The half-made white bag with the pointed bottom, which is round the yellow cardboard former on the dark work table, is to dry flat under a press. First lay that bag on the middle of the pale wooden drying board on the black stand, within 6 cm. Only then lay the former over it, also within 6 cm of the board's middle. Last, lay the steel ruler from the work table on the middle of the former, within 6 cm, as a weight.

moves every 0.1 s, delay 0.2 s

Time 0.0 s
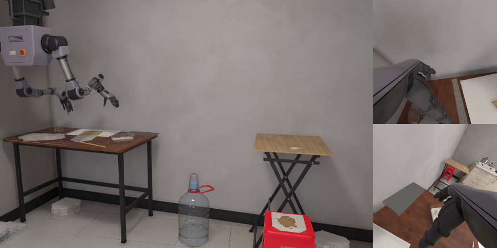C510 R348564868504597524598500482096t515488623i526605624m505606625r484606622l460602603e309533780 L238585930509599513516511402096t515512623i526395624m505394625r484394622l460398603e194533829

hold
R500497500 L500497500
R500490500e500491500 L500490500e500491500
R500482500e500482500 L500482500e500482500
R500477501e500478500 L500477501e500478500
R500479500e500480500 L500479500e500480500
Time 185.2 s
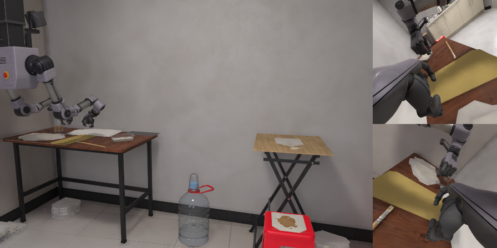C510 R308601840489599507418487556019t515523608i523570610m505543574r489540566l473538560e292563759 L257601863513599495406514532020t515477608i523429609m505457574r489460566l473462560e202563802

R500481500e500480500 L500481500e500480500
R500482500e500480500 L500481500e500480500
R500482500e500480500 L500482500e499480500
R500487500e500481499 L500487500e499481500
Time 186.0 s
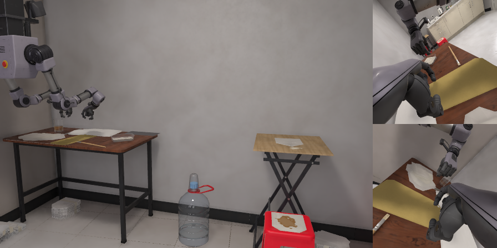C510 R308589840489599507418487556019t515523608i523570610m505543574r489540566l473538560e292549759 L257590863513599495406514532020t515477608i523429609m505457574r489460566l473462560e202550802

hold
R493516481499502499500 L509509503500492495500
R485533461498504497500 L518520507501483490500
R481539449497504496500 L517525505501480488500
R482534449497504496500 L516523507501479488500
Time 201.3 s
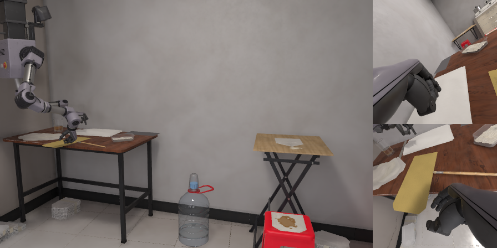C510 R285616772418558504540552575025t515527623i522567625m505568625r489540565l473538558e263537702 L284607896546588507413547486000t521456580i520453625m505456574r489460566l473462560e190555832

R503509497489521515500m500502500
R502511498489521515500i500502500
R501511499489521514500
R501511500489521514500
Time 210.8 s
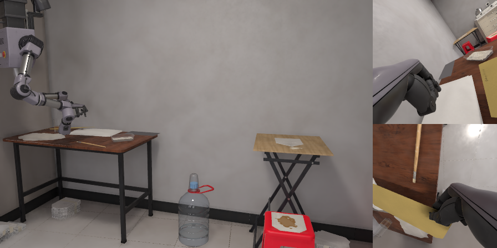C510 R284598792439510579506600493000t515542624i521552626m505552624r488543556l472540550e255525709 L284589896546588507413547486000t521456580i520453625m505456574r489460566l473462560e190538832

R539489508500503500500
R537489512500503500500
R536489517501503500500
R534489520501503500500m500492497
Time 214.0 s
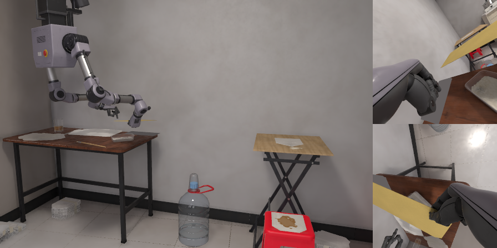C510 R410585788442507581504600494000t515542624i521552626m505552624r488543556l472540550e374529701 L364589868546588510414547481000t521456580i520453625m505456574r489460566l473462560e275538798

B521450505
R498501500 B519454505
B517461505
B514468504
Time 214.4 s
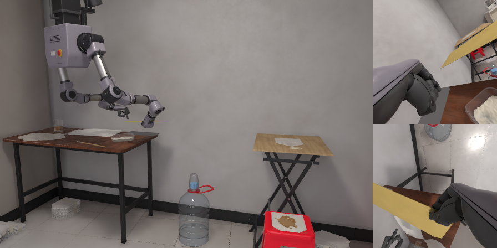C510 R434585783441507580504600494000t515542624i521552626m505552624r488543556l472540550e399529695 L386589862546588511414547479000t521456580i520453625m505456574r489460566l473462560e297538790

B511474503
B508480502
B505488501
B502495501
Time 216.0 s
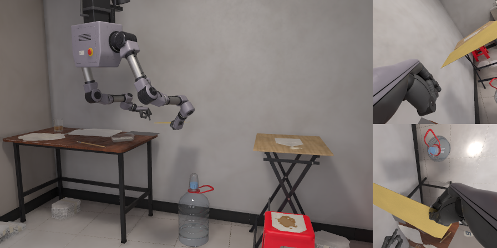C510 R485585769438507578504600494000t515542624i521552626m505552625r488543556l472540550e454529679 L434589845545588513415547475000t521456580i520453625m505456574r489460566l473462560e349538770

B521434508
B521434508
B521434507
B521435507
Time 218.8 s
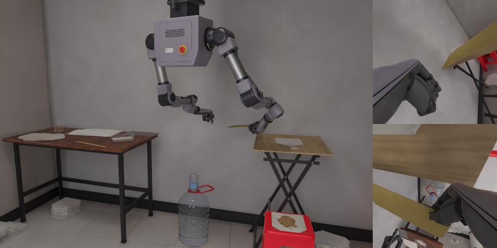C510 R615585734430507571505600495000t515542624i521552626m505552624r488543556l472540550e593529642 L556589805544588518418547467000t521456580i520453625m505456574r489460566l473462560e478538721

B515432507
B515432507
B514435507
B513438507
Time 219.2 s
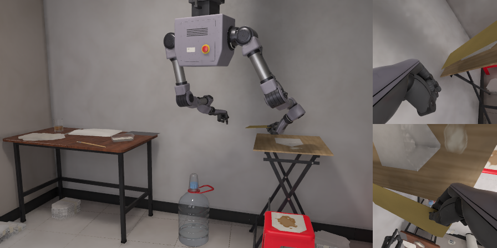C510 R643585727428507569505600495000t515542624i521552626m505552624r488543556l472540550e623529634 L582589796543588519419547465000t521456580i520453625m505456574r489460566l473462560e507538711

B513442506
B512446506
B511452505
B509457504
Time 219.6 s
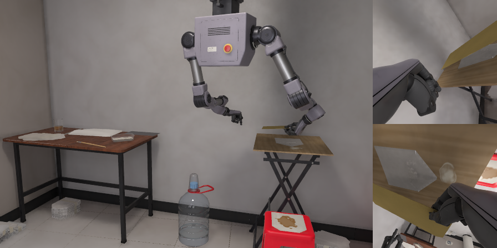C510 R667585721427507568505600495000t515542624i521552626m505552624r488543556l472540550e649529628 L605589789543588520420547463000t521456580i520453625m505456574r489460566l473462560e531538702

B508463504
B506470503
B505479502
B503486502
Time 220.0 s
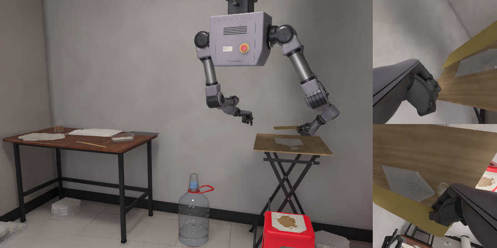C510 R683585717426507567505600495000t515542624i521552626m505552624r488543556l472540550e666529624 L620589785543588520420547462000t521456580i520453625m505456574r489460566l473462560e547538697

hold
hold
hold
Ri498478489m500495498
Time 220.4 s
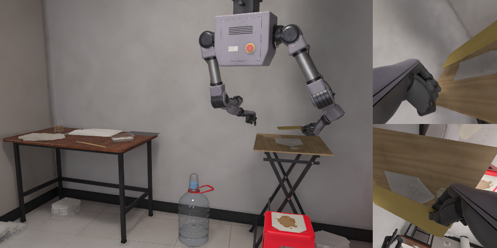C510 R685585716426507567505600495000t515542624i521552626m505552624r488543556l472540550e669529623 L623589784542588520420547462000t521456580i520453625m505456574r489460566l473462560e551538696

hold
hold
hold
R502508505t505528486i498479490m500495498
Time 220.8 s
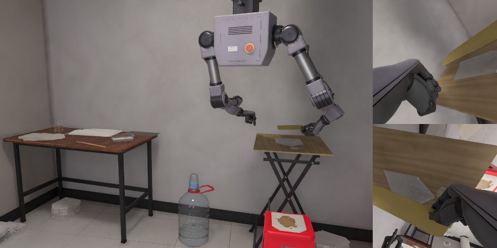C510 R685585716426507567505600495000t515542624i521552626m505552625r488543556l472540550e669529623 L623589784542588520420547462000t521456580i520453625m505456574r489460566l473462560e550538696

R504516509t504524489i498481492m500497499
R504518512500499500500t504522491i499483493m500499500
R504519511t504519492i499484493
R503519510500499499500t503519493i499486494m500499500
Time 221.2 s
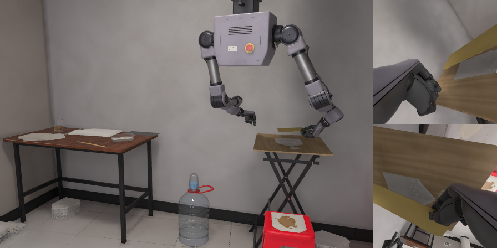C510 R687590720425507566505600495000t515541625i521551626m505552625r488543556l472540550e669531631 L623589784542588520420547462000t521456580i520453625m505456574r489460566l473462560e551538696

R502519508499500498500t504518493i499489496
R501520505497500496500m500499499
R501520501495500494500t503517493
R500515500494500493500t503516494
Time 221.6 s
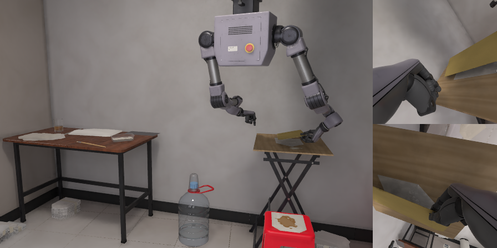C510 R688599723425510565508599493000t515541625i521551626m505553625r488543556l472540550e668532640 L623589784542588520420547462000t521456580i520453625m505456574r489460566l473462560e551538696

R500510500493500492500i499489495
R499507501492500491500
R499504501492501491500i499490496
R499503500492501491500
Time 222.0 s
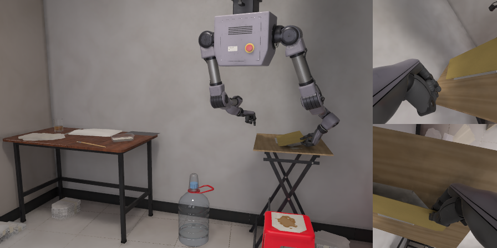C510 R688605723427526563519597483000t515540625i521550625m505554625r488543556l472540550e664534642 L623589784542588520420547462000t521456580i520453625m505456574r489460566l473462560e551538696

R499503500492500491500
R499504501492500491500
R499504501492500492500
R499502501495500494500t504517494i499492497m500499500
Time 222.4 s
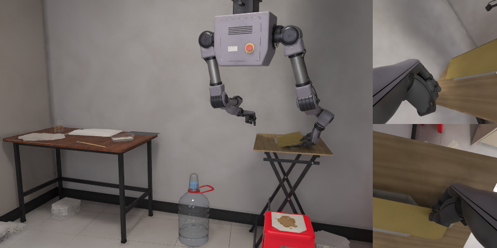C510 R688607723432543560532590472000t515539625i521550625m505553625r488543556l472540550e658536644 L623589784542588520420547462000t521456580i520453625m505456574r489460566l473462560e551538696

R499501501t503517494m500496498
hold
hold
hold
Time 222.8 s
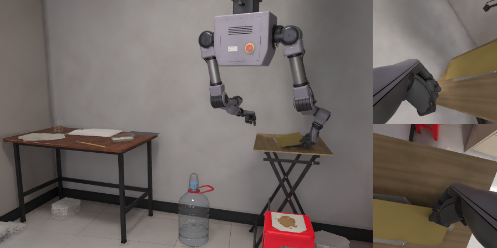C510 R688608723434548558536588468000t515538625i521550626m505552624r488543556l472540550e656536645 L623589784542588520420547462000t521456580i520453625m505456574r489460566l473462560e551538696

hold
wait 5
R500500500497500496500t503516495i499493498m500498499
R499500501493500493500t501507498i500497499m500499499
R498500502492500492500t500499500i500499500m500500499
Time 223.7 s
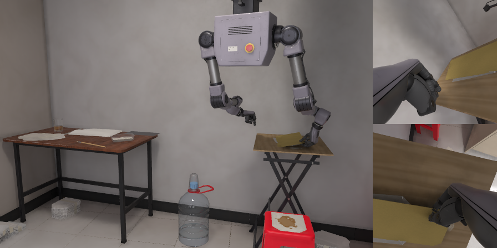C510 R688608723434549558537587468000t515538625i521550626m505552624r488543556l472540550e655536645 L623589784542588520420547462000t521456580i520453625m505456574r489460566l473462560e551538696

R498500502493500491500i500499500m500500499
R499500501492500491500m500501500
R498500501492500492500t500501499i500499499
R498499503493500492500t501500499i500500499m500502500
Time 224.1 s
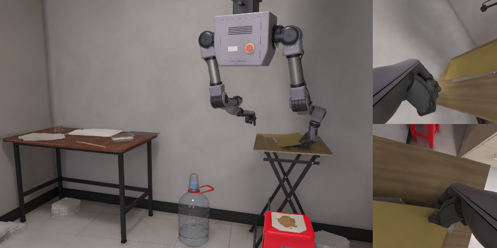C510 R687608723441562552547578459003t514535626i521553627m505553624r488543556l472540550e649538649 L623589784542588520420547462000t521456580i520453625m505456574r489460566l473462560e551538696

R498499502493499492500t501497499i501507500m500506500r500499502l500499501
R498500502492499492500t501494499i501511499m500509501r500499505l500499504
R499500502493500491500t500491499i501515498m500511501r500497506l500499505
R499500501493500491500t500491500i501511499m500511501r500498506l500499505
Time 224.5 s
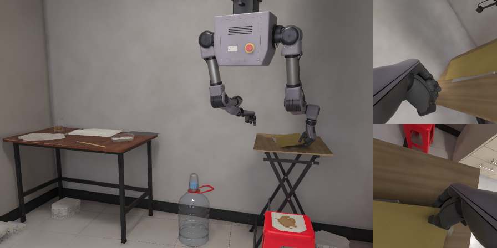C510 R687608723449574544556567451010t515533625i521558626m505557624r488542557l472540551e644538654 L623589784542588520420547462000t521456580i520453625m505456574r489460566l473462560e551538696

R498500500493500492500t500491500i501508500m500511500r500499505l500499504
R499500501493500492500t500495500l500499504
R499500502493500492500t500498500r500500502
R498500502493500492500m500500501
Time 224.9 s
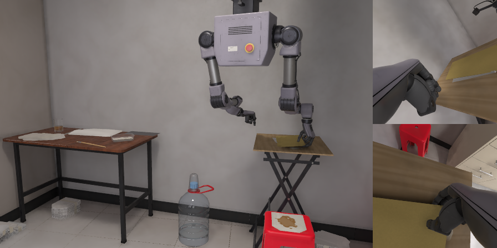C510 R687609723459584535564554445034t515522624i523572625m505572625r489540564l473538557e638537658 L623589784542588520420547462000t521456580i520453625m505456574r489460566l473462560e551538696

R498501501493500493500m500499500
R499501500496500495500
R500500500
hold
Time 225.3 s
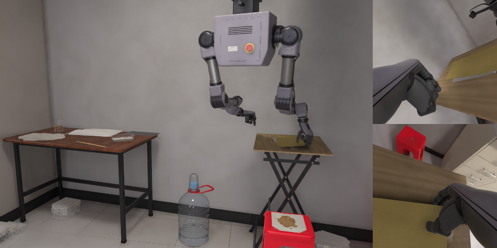C510 R687609724469591526569541440036t515521624i523572625m505573625r489540566l473538559e635537662 L623589784542588520420547462000t521456580i520453625m505456574r489460566l473462560e551538696

hold
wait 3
R500500501
hold
hold
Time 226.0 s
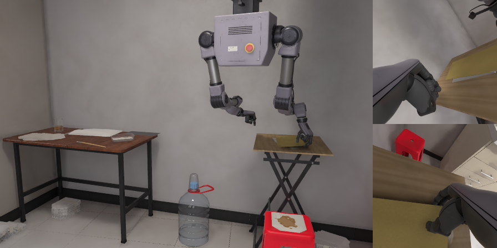C510 R687609724470592526569540440036t515521624i523572625m505573625r489540566l473538559e635537662 L623589784542588520420547462000t521456580i520453625m505456574r489460566l473462560e551538696

hold
R499503500495501495500
R500505500490501490500
R501503499493501492500
R504501496
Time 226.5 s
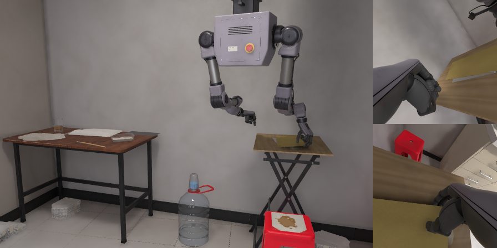C510 R687610723475594522571533438036t515521624i523572625m505573625r489540566l473538559e633536666 L623589784542588520420547462000t521456580i520453625m505456574r489460566l473462560e551538696

R507501493
R507500494
R505500496
R505499495
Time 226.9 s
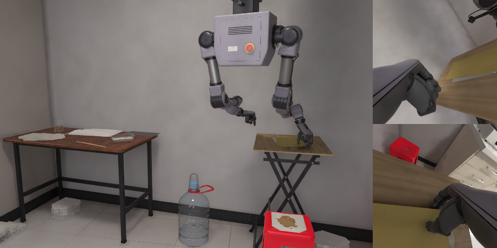C510 R689611722480596518572527436036t515521624i523572625m505573625r489540566l473538559e634536665 L623589784542588520420547462000t521456580i520453625m505456574r489460566l473462560e551538696

R507491493
R509482492500500501500
R509477492503500504500
R508476494506500507500
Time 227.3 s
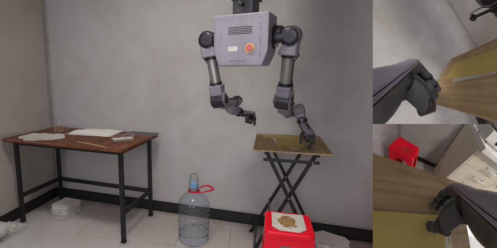C510 R692608719479596518572528436036t515521624i523572625m505573625r489540566l473538559e635537662 L623589784542588520420547462000t521456580i520453625m505456574r489460566l473462560e550538696

R507477494508500509500
R506477495509500510500
R506476495510500511500
R506476495510500512500
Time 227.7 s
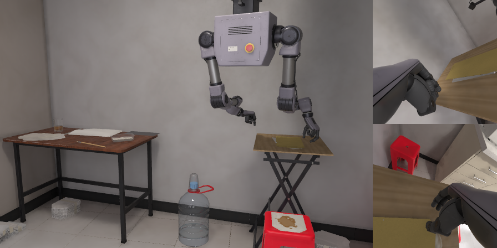C510 R695598717469591527568541439036t515521624i523572625m505573625r489540566l473538559e641538654 L623589784542588520420547462000t521456580i520453625m505456574r489460566l473462560e550538696

R506476495510500511500
R506478495509499511500
R503486496505499507500
hold
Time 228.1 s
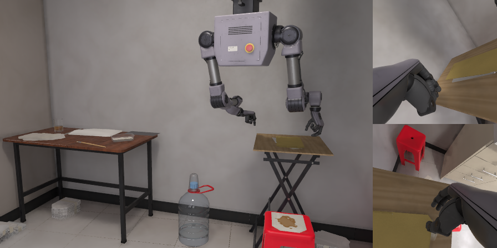C510 R697587715455580540560560447036t515521624i523572625m505573625r489540566l473538559e652537644 L623589784542588520420547462000t521456580i520453625m505456574r489460566l473462560e550538696

hold
hold
hold
Lt500500508i501491503
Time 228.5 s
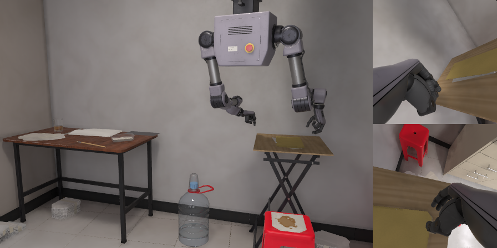C510 R697584715452577542558564449036t515521624i523572625m505573625r489540566l473538559e653537643 L623589784542588520420547462000t521456580i520453625m505456574r489460566l473462560e550538696

Lt498508529i503473505
Lt495532542i504457503
Lt495550532i505454497
Lt497544513i503469495
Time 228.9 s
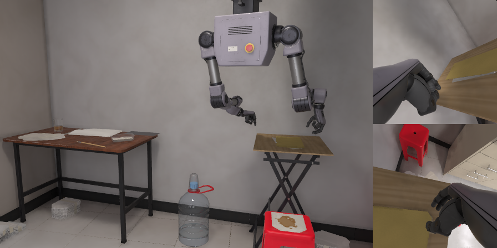C510 R697584714452577542558564449036t515521624i523572625m505573625r489540566l473538559e653537643 L623589784542588520420547462000t520459601i522434629m505456574r489460566l473462560e551538696

Lt499526499
Lt499510498
hold
hold
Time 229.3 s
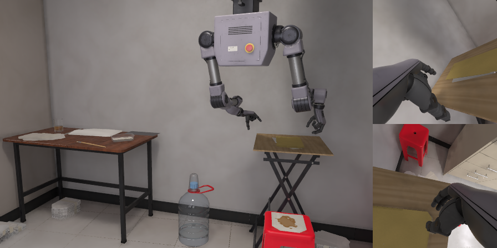C510 R697584714452577542558564449036t515521624i523572625m505573625r489540566l473538559e653537643 L623589784542588520420547462069t516509624i526395625m505456574r489460566l473462560e551538696

Rt506506501i500497501m500497501r500498500l500498500
Rr500500503l500500503
Rt507508500m500497501
Rt506510498i500497500m500497500r500500503l500500503
Rt506510498m500496500r500501503l500500503
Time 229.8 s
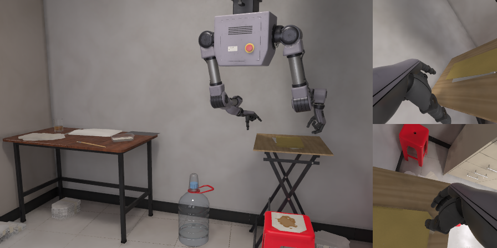C510 R697584714452577542558564449029t520526625i523570626m505570626r489539567l473537561e653537643 L623589784542588520420547462071t515512623i526395625m505456574r489460566l473462560e551538696

Rt506509498i500497500m500496500r500501503
Rt506507498i500497500m500496499r500501503l500501503
Rt505507498i500497500m500496499r500501503l500501503
Rt505507498i500497500m500496499r500501503l500501503
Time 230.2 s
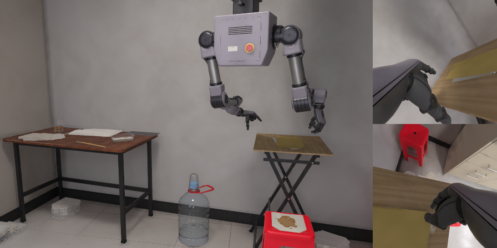C510 R697584714452577542558564449013t528538623i522567626m505566626r489540571l473538565e653537643 L623589784542588520420547462071t515512623i526395625m505456574r489460566l473462560e551538696

Rt505507498i500496500r500501503l500501503
Rt505506498r500501503l500501503
Rt504504498r500501503l500501503
R499500505501500502500t504502499r500501503l500501503 L501498500500501500500t500499500i500502500
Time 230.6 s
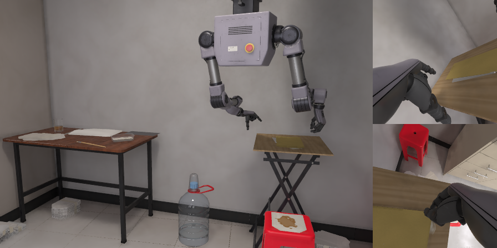C510 R697584714452577542558564449001t535546620i522562626m505561625r489541575l473539569e653537643 L623589784542588520420547462071t515512623i526395625m505456574r489460566l473462560e551538696

R495500529504498508500t504500499r500501503l500501503 L507490502499507503500t500496501i499505501
R490499555507495514500t504500499r500501503l500501503 L512481505499514506500t500493501i499507501
R487493567509493516500t504500499r500502503l500501503 L513475509499516507500t500490501i499509501
R484488566509493516500t504500499r500502503l500502503 L510474507499516508500t500489500i499510500
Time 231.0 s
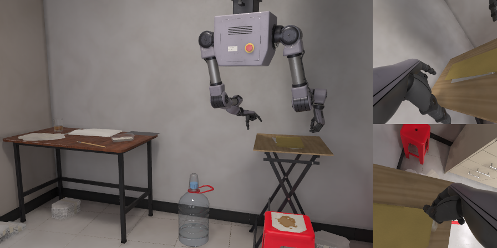C510 R695584723445571544553570453000t540549619i522561626m505561625r489542579l473540573e655536653 L624587784541590516416544467067t515509624i525399625m505456574r489460566l473462560e553537700

R481483561509493515500t504500499r500502503l500502503 L506474504498516509500t500490496i499510495
R479478561510493515500t504500499r500502503 L503473504498516510500t500490491i499510491
R479473557510493514500t504500499r500501503l500501502 L499472506498515510500t500490487i499509487
R478469554509493513500t504500499 L496471505498514511500t500490488i499509489
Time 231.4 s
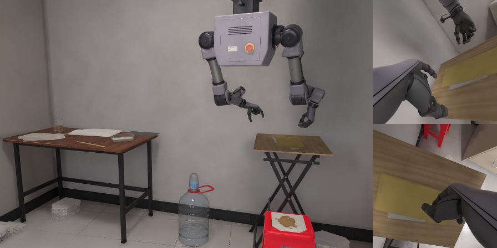C510 R686577752425548545538587469000t546549617i522561626m505561625r489545583l472542577e660527676 L628575786532595506406532489045t515495622i524414623m505456574r489460566l473462560e559534711

R475464553510492513500t504500499r500500502l500500501 L493468505498514512500t500490493i499509494
R474460550510492512500t504500499r500500502l500500501 L490467505498513513500t500490497i499509498
R473458545509492512500t504501498r500500502l500500501 L487466505498512514500t500492498i499508497m500500499r500500499l500500499
R475459539508493511500t504501498r500500502l500500501 L486468504498510513500t500499499i500501499m500500499r500500499l500500499
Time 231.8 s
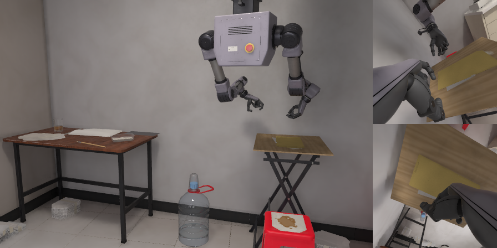C510 R675562775412525540521597486000t551549616i522561626m505561625r489545586l472543578e662514695 L625562788516599499402516509025t515481609i523426610m505456574r489460566l473462560e565529722

R485474523505496506500t504501498r500500502l500500501 L491479503498506508500t500499500i500501500m500501500r500501500l500500501
R495492506t504500498r500500502l500500501 Lt501495499i500507498m500500499r500500499l500500499
Rt504500498r500500502l500500501 L499501498499501501500t500501500i500501500m500500501r500500501l500500501
R500500500500500500500t504500498r500500502l500500501 Lt499500500i500500501l500500501
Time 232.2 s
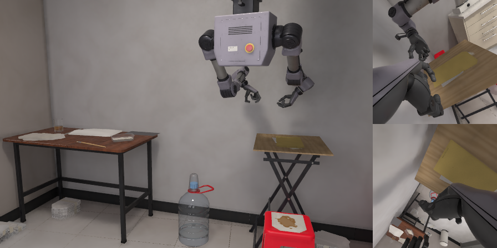C510 R666548789407510534510599497000t556550614i522561626m505561625r489545589l472543580e663505703 L620551790501600496402502520018t515476608i523431609m505457574r489460566l473462560e568525728

R501500500t504501498r500500502l500500501 L500499501t499502501i500496502m500500501r500500501l500500501
Rt504501498r500500502l500500501 L500500500
R500504499t504501498r500500502l500500501 L500503500
R500508500t504501498r500500502l500500501e500508500 L500508500e500508500
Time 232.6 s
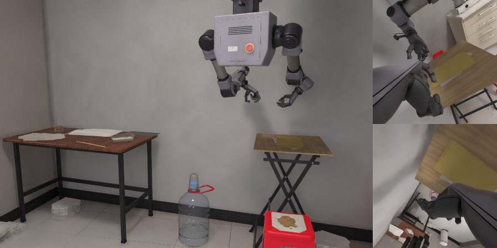C510 R666548788407510534510599497000t561550611i522561626m505561625r489545592l472543581e663505703 L620551789501600495402502521017t515476608i523432610m505457575r489460566l473462560e569525728

R500513501t504501498r500500502l500500501e500516500 L500514500e500516500
R500519500t504501498r500500502l500500501e500520500 L500519499e500520500
R500523500t504501498l500500501e501519500 L500522500e500521499
R500526500t504501497r500501502l500500501e501519501 L500526500e499522499
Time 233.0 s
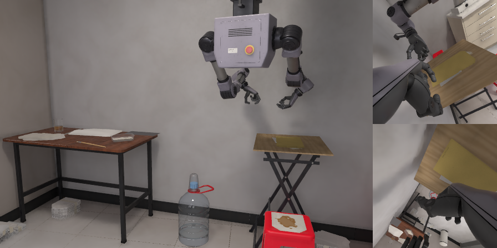C510 R666552788407510534510599496000t567552608i522561626m505561625r489545594l472543582e663510704 L620556789501600495402502521018t515476608i523431610m505457575r489460566l473462560e569530728

R500525500t504501497l500500501e501519501 L500525500e499521499
R500522500t503501497r500501502l500500501e501520500 L500522500e500521500
R501521500t504501497l500500501e500521500 L500521500e500521500
R500519500r500500502l500500501e500521499 L500519500e500521500
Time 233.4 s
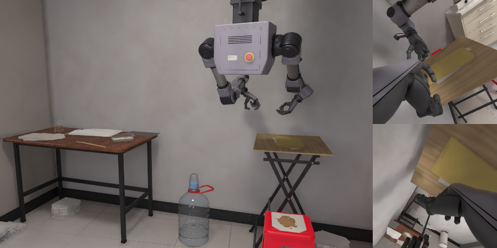C510 R666563788407510534510599497000t572553605i522561626m505561625r489546597l472543584e663519704 L620567789501600495402502521018t515476608i523431610m505457575r489460566l473462560e568540728

R500519500t503501497l500500501e500521500 L500519500e500520500
R500521500t503501497r500500502l500500501e500521500 L500520500e500520500
R500522500t503502497l500500501e500521500 L500521500e500521500
R500521500t503502497r500500502l500500501e500521500 L500521500e500521500
